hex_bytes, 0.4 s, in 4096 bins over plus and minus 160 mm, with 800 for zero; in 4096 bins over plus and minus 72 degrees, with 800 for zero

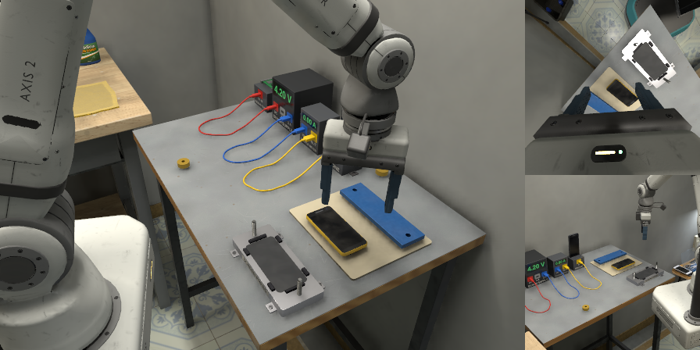R 136 420 521, 0 100 -1, -97 0 24, 83. Camera 598, -1 58 81, 100 2 0

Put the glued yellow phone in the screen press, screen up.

4B08D79FC8017F354D3ED
